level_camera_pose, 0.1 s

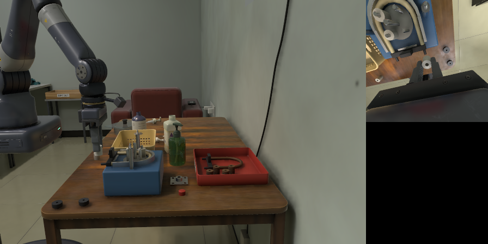R -263 263 835, 0 100 -1, 5 -1 -100, 22. Base. Camera 414, 0 23 97, 100 2 0
R434566459500600499505499400022 B500500500

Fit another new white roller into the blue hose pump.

R445560463500600500544500410000
